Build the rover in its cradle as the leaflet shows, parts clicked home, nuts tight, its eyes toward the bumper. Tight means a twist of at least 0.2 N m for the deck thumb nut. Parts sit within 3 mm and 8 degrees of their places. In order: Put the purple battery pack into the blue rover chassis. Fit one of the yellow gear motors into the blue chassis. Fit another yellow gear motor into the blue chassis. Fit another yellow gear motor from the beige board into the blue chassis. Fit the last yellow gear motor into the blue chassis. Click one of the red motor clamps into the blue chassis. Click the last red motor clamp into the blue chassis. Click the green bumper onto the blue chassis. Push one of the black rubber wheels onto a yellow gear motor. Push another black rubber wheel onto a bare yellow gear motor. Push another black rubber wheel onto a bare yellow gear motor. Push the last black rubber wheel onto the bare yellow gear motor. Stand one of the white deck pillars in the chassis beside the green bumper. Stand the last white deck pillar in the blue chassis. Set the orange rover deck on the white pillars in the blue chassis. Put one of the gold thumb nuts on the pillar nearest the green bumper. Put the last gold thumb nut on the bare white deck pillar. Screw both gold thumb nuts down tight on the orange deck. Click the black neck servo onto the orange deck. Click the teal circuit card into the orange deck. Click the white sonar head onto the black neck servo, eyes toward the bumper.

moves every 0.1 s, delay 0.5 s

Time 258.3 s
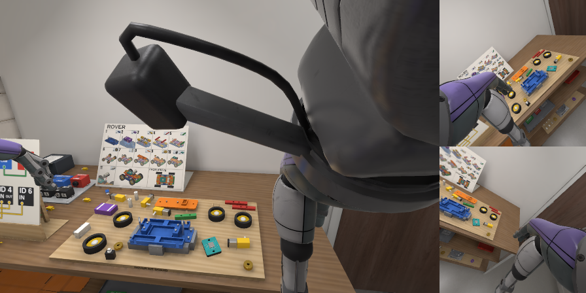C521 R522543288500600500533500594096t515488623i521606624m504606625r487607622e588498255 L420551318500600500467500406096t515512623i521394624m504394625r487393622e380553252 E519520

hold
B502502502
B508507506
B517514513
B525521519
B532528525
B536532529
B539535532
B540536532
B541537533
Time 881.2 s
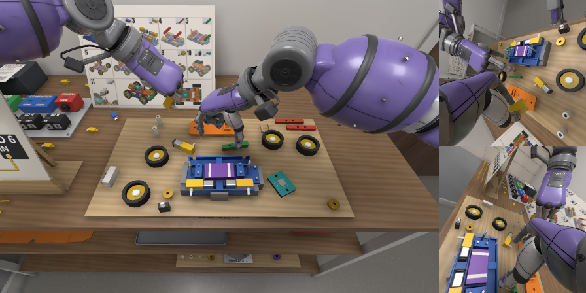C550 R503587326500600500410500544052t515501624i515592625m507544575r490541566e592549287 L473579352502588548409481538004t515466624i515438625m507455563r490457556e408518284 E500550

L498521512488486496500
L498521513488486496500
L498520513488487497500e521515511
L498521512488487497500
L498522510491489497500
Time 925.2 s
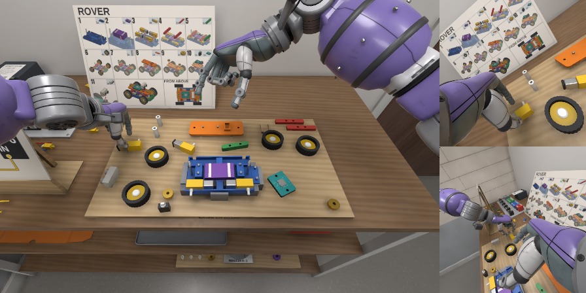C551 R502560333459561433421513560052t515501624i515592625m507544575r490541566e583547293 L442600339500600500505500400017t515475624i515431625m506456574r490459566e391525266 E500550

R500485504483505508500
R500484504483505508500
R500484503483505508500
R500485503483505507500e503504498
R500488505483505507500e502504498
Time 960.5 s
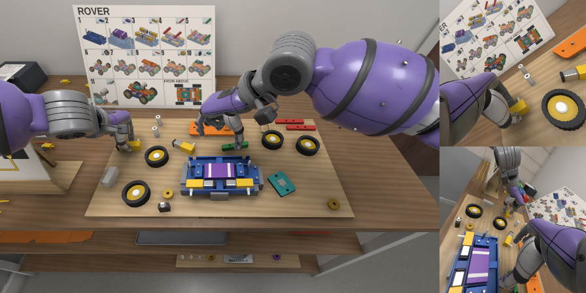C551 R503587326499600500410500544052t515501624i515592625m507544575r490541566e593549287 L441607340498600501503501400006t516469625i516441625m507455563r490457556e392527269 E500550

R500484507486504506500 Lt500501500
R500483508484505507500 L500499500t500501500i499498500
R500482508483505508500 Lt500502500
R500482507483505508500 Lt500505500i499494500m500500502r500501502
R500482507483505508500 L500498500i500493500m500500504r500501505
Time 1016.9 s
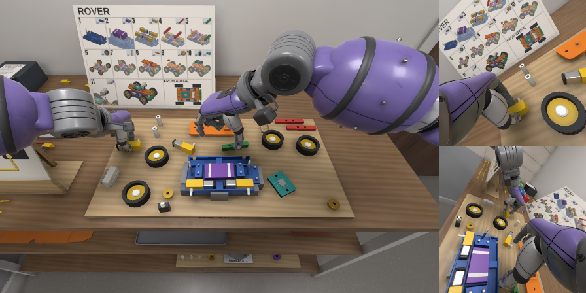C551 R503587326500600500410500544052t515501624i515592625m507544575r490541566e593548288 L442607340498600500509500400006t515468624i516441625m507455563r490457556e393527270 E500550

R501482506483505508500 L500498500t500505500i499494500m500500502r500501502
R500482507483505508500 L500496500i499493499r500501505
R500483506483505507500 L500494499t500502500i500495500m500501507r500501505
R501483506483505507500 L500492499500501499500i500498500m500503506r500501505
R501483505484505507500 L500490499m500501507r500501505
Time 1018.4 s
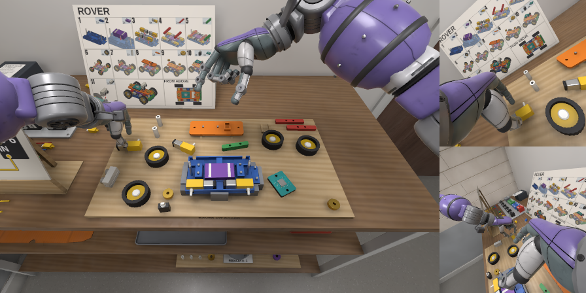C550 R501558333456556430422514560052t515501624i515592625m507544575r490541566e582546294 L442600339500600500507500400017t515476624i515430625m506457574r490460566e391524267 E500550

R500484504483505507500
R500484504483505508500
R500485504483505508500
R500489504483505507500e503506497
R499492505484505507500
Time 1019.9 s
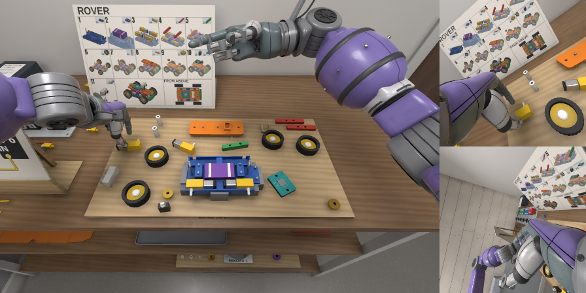C551 R500540340433480428427535558052t515501624i515592625m507544575r490541566e579556292 L442600339500600500507500400017t515476624i515430625m506457574r490460566e391524267 E500550

L500509500t500494500i500505500e502502503
Lt500495500i500505500e500503500
R500498500 Lt500496500i500505500
Lt500495500i500506500
Lt501494498i501506498m500500499
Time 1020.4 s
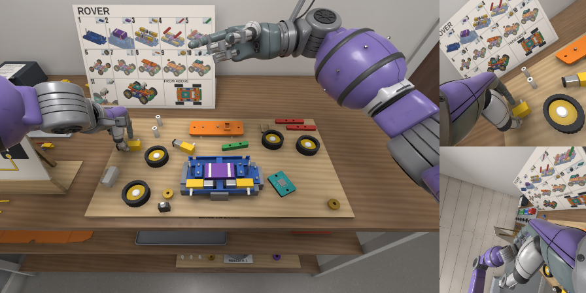C550 R500540340433480428427535558052t515501624i515592625m507544575r490541566e579556292 L442606339500600500507500400014t515473625i515433626m506457574r490460566e392526269 E500550

Lt502483494i503516494m500500497r500500498
R498500501 L500499500t503474489i505525488r500500497
R486502503 L501490500500503502500t503472488i505527488m500500497
R473504504 L503481499500507503500m500500497r500500497
R470505500 L505480498499512505500m500500497r500500497
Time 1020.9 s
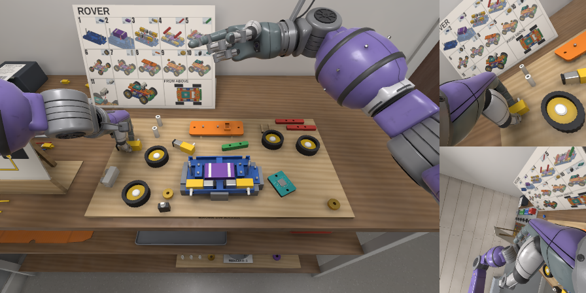C550 R500540340433480428427535558052t515501624i515592625m507544575r490541566e579556292 L442607339500600500507500400006t515469625i515438626m506457574r490460566e392526269 E500550

R474506497 L507483498499515507500m500500497e499494497
R485505497 L509484497499518509500i505527488m500500497r500500497e500496500
L509485497499518509500e501494500
L509485497499518508500m500500497r500499497e503489501
L509486497499518508500
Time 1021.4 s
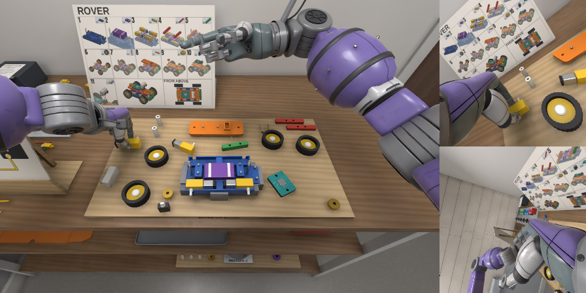C551 R493541341433480428427535558052t515501624i515592625m507544575r490541566e573556294 L442602339497600500501500400004t515467624i515439625m506456570r490460562e391524267 E500550

L508486497500518508500m500500497r500499498
L508485498501518508500
L508486497502517509500
L508485496503517509500m500499498r500499499
L507485496504517508500
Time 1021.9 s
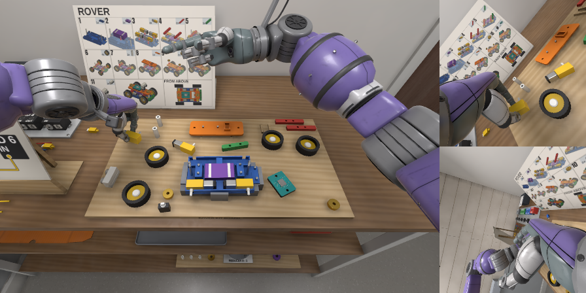C550 R487542340433480428427535558052t515501624i515592625m507544575r490541566e571557294 L446594337482598502469496405004t515467624i516439625m506456566r490459558e392519268 E500550

L506485496505517508500e496500495
L506485497505517508500
L505486497506517508500
L505487496506517508500
L505485496506517509500
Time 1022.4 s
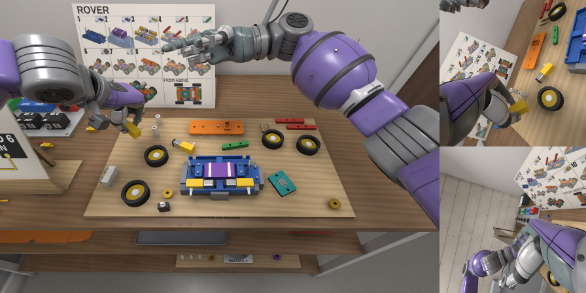C551 R487542340433480428427535558052t515501624i515592625m507544575r490541566e571557294 L450586336469594513442492419004t515467624i516439625m506456563r490458556e393515267 E500550

L505485496506517509500
L505486496506517508500e495502493
L505485496506517508500
L505486497506517508500
L505485497506517508500
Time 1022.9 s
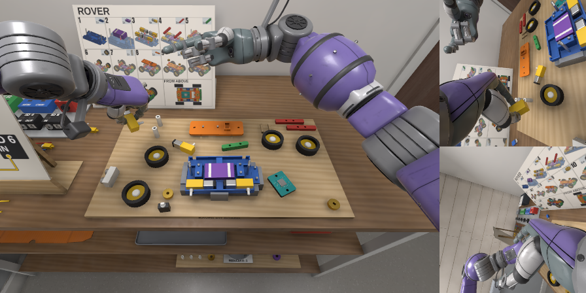C551 R487543340433480428427535558052t515501624i515592625m507544575r490541566e571557294 L452578335463587533421489440005t515467624i516439625m506455562r490458556e391515264 E500550

L504486497506516508500
L504485496506517508500e496502493
L504487497505516507500e496504494
L502492498503510505500
hold
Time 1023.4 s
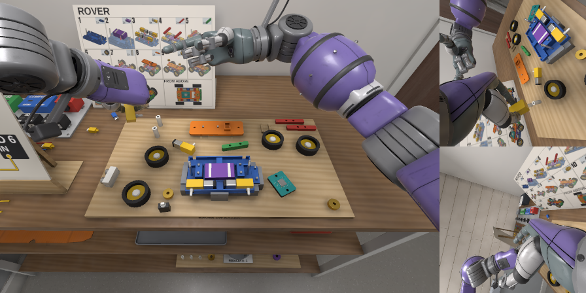C550 R487543340433480428427535558052t515501624i515592625m507544575r490541566e571557294 L455571334464576554408481465005t515467624i516439625m506455562r490458556e389514261 E500550

hold
hold
L502495499503507503500
L503489498505514507500
L504485497507517508500
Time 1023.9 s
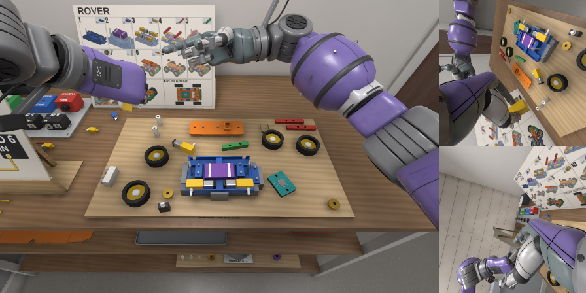C551 R487542340433480428427535558052t515501624i515592625m507544575r490541566e571557294 L457564333470567568405472486005t515467624i516439625m506455562r490458556e387515258 E500550

L504485497506517508500e496503494
L504486497506517508500
L503486497506517508500
L503485497507517508500
L503485498506517508500
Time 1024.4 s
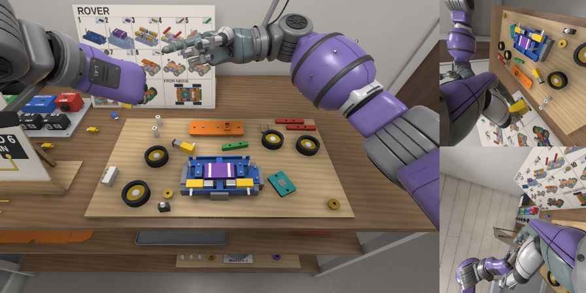C551 R487542340433480428427535558052t515501624i515592625m507544575r490541566e571557294 L458561333475562575406467496005t515467624i516439625m506455562r490458556e387514257 E500550

L503486498506517509500
L504485498506517509500e499501499
L504485498506517508500e499504500
L503486498506517508500t504474489r500499500e499502499
L502486499506517508500e500498499
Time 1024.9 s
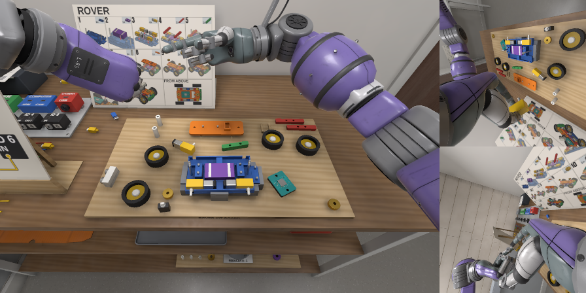C550 R487542340433480428427535558052t515501624i515592625m507544575r490541566e571557294 L461553332492550586414453520005t515467624i516439625m506455562r490458556e385515254 E500550

L503485499506517508500e501496500
L503484499507517509500
L503485498507517509500
L504486499507517508500
L505489499507517508500
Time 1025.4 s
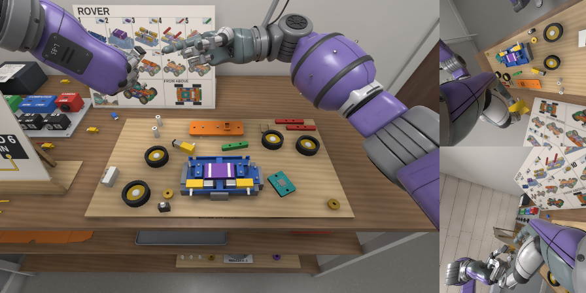C551 R487542340433480428427535558052t515501624i515592625m507544575r490541566e571557294 L463545331513540591431438538005t516467624i516439625m506455562r490457556e385515253 E500550

L506493498507517507500
L506497498508517507500
L508503497510516505500
L509506497510516504500
L510508497510516504500e499502499
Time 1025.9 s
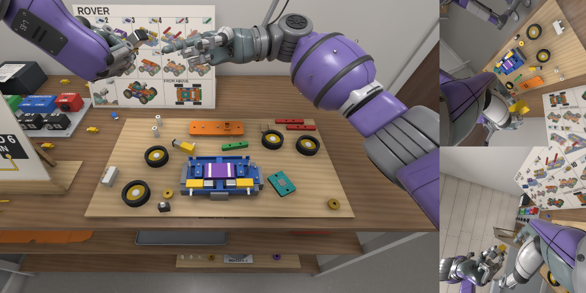C550 R487542340433480428427535558052t515501624i515592625m507544575r490541566e571557294 L466537330535533588455424547005t516467624i516439625m506455562r490457556e386513254 E500550

L511509498510515504500e500502501
L514508504507511502500
L515507511503506501500
L510504510
hold
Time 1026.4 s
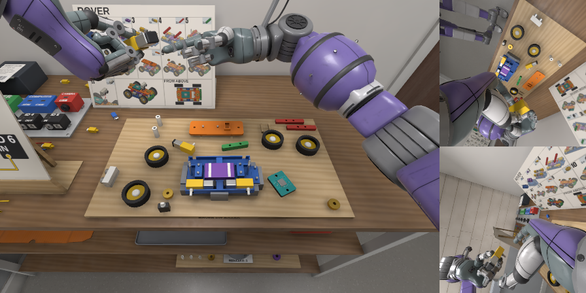C550 R487542340433480428427535558052t515501624i515592625m507544575r490541566e571557294 L470537328555525579476414544005t516467624i516439625m506455562r490457556e385515255 E500550

hold
hold
R504496497505498498500 L500500500501500500500
R508492494511497495500
R509493493515496493500
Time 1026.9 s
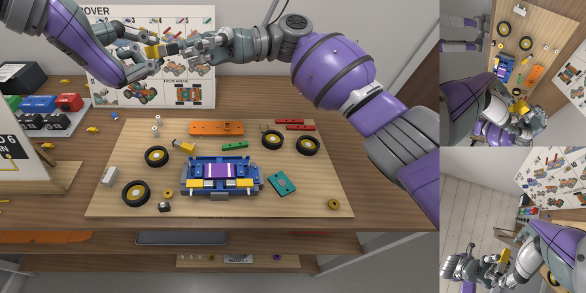C551 R487542340433480428427535558052t515501624i515592625m507544575r490541566e571557294 L477540331567520572486409539005t516467624i516439625m506455562r490457556e387515259 E500550

R508500494517495493500
R506506495517495492500
R505511496517495492500 L500499501499499500500
R504514496517495492500e504489502 L500495506495495499500
R504516496517494492500 L499491512492491498500
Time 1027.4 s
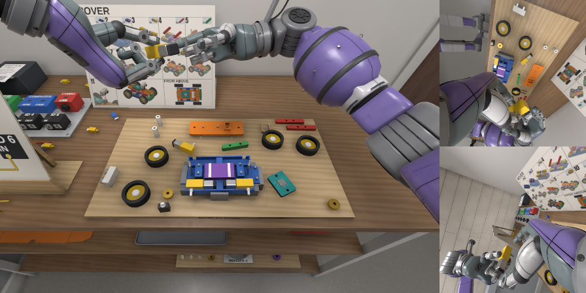C551 R490541338435491425427533560052t515501624i515592625m507544575r490541566e573554295 L477540331567520572486408538005t516467624i516439625m506455562r490457556e387515259 E500550

R504515496517495492500 L499492515489489497500
R503516496518495492500 L499495515488487496500
R503515495518495493500 L499503513487486496500
R504516495518495492500 L499510511487485496500
R504516495517495492500 L500516509487486496500e507495508
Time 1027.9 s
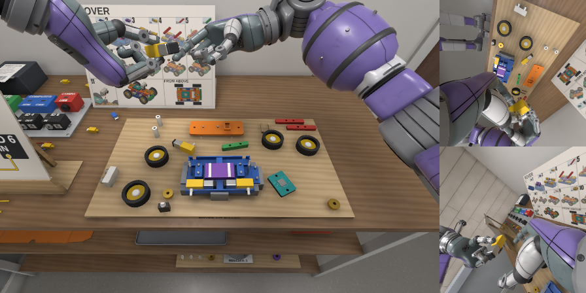C550 R492546336442520421425525562052t515501624i515592625m507544575r490541566e575550296 L477539332565521573484410540005t516467624i516439625m506455562r490457556e388515260 E500550

R503516495517495492500 L500519508487486496500
R503516495517495492500 L500521507487486496500
R503516495517495492500 L500522507487486496500
R503517494517495492500 L500522508487486496500
R503517494517495493500 L500522508487486497500
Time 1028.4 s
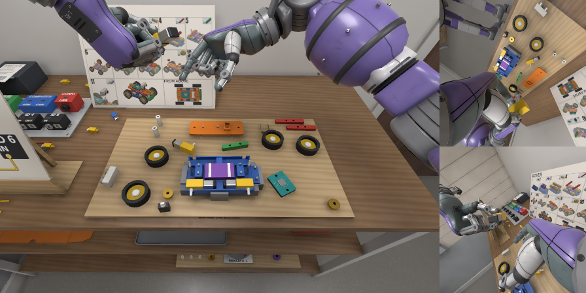C551 R495556333455554429422515561052t515501624i515592625m507544575r490541566e578547295 L475541339547536581466423554005t516467624i516439625m506455562r490457556e393511266 E500550

R504517494517495493500 L500521508487486497500
R504517494518495492500e511497495 L500521508487486496500e509501510
R503517494517495492500e510496496 L500521508487486496500
R503516494517495492500 L500521508487486496500
R504517493517495492500 L500522508487486496500
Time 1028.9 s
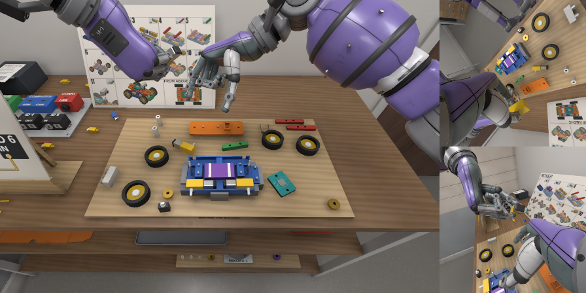C551 R497566331470579446418508557052t515501624i515592625m507544575r490541566e583547293 L475552343530552580447440559005t516467624i516439625m506455562r490457556e397512272 E500550

R505516492517495493500 L500521508488486496500
R505517491516495493500 L499521509488486497500t504474490i505528487
R505517492515495493500 L499521509487487497500
R504519494513496494500 L500522509487486496500e512506512
R502518497509498496500 L500521509487486496500e511505510
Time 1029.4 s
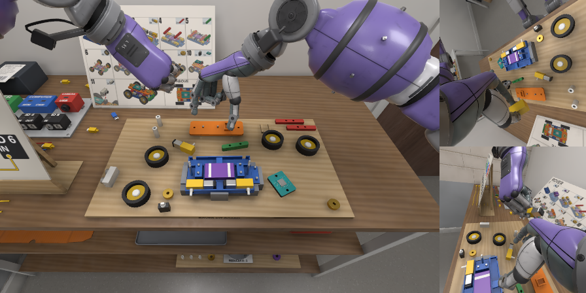C550 R500575329485594469415503552052t515501624i515592625m507544575r490541566e587546291 L474563347516568572430457556005t516467624i516439625m506455562r490457556e401513276 E500550

R501513498504499498500 L499521509487486496500
L499522509487486496500
L498522510488486496500
L499521510488486496500t501473489i505527487
L499521511487486496500
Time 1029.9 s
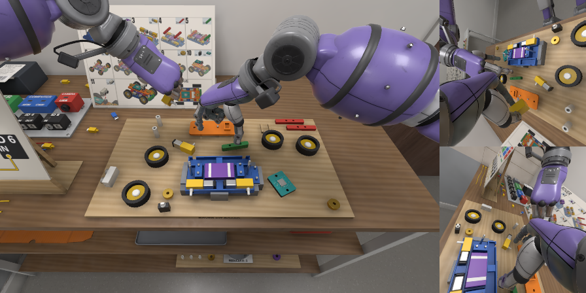C551 R503585327499600498410500544052t515501624i515592625m507544575r490541566e592549288 L474576351504584555413475543005t517467624i515440625m506455562r490457556e407517283 E500550

L499522511487486496500
L498521512488486496500
L498521512488486497500e518514511
L498521512487486497500e521514511
L498521512488487496500
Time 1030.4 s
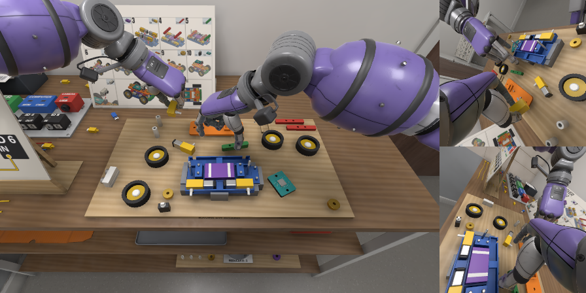C550 R503587326500600500410500544052t515501624i515592625m507544575r490541566e592549288 L473588356499594534403490524005t517467624i516440625m506455562r490457556e413525289 E500550

L498521510491490497500
L499520507494493498500
L499513503
hold
L500500500
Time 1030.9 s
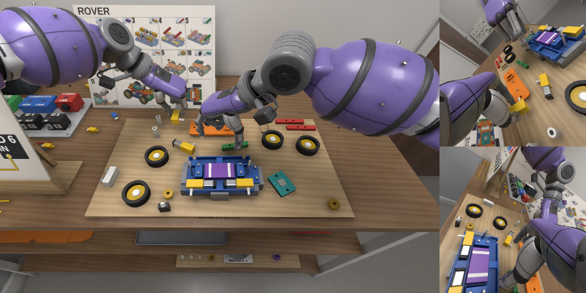C550 R503587326500600500410500544052t515501624i515592625m507544575r490541566e592549288 L472599361500599510400500500005t516467624i517440625m506455562r490457556e423533294 E500550

L500500500
L500498500500499501500
L502489499500496500500
L504479496500493500500
L507476493500487500500
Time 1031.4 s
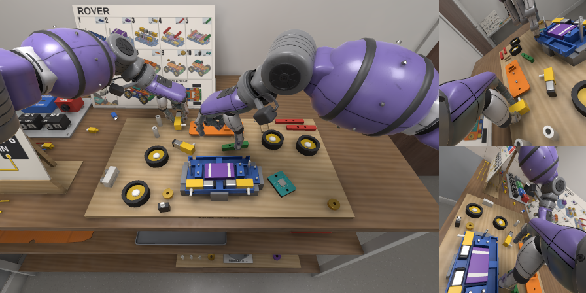C551 R503587326500600500410500544052t515501624i515592625m507544575r490541566e592549288 L471606363502600503400503491005t516467624i517440625m506455562r490457556e427538295 E500550

L508480490500483500500t504474489
L506483488500481499500
L502486487500480499500
L496489486499480500500e483469487
L490493486499480500500e486472487
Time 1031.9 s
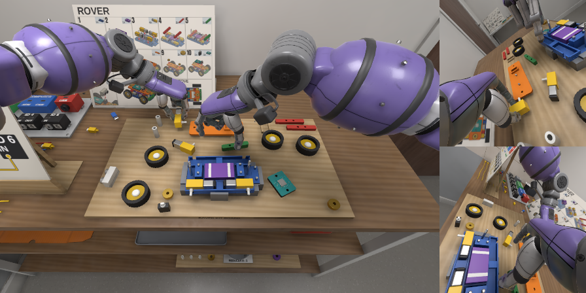C551 R503587326500600500410500544052t515501624i515592625m507544575r490541566e592549287 L473600362502600503401502484005t516467624i517440625m506455562r490457556e421532293 E500550

L484495486499480500500e483479484
L482497485500480500500e483481483
L481498485500480500500e485482483
L482498486500480499500e486486484
L481500486499480500500e484495484
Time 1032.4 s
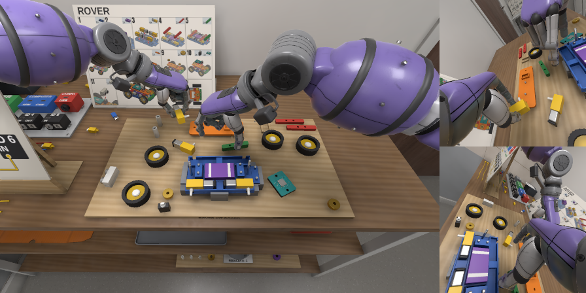C551 R503587326500600500410500544052t515501624i515592625m507544575r490541566e592549287 L473593355500600503413502451005t516467624i517440625m506455562r490457556e411518286 E500550

L480502487499480500500e482504484
L480505489499479500500e480518485
L480508491500479500500e480523485
L480509494500480501500e484523488
L480511495500480501500e489517491
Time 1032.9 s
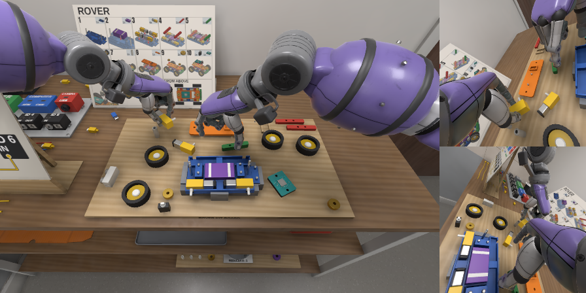C551 R503587326500600500410500544052t515501624i515592625m507544575r490541566e592549288 L464592348500600503436502423005t516467624i517440625m506455562r490457556e403511278 E500550

L480512495500480500500
L479514494500480500500
L480512495500480500500
L481513495500481500500
L485516496500485500500
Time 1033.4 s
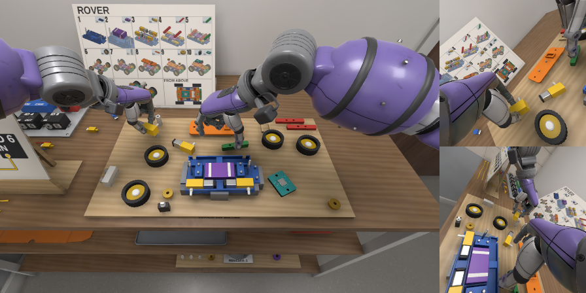C551 R503587326500600500410500544052t515501624i515592625m507544575r490541566e592549288 L454595343499600502467501405005t516467624i517440625m506455562r490457556e394520271 E500550

L490517497500490501500
L495512498500495501500
hold
L500500500
hold
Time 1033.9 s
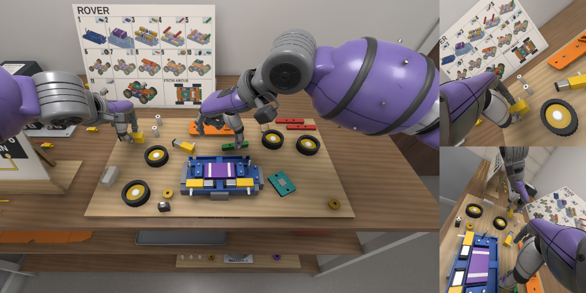C550 R503587326500600500410500544052t515501624i515592625m507544575r490541566e592549288 L444601340499600501499501400005t516467624i517440625m506455562r490457556e392524268 E500550

hold
hold
L500500500
L500502500499501500500
L500503500
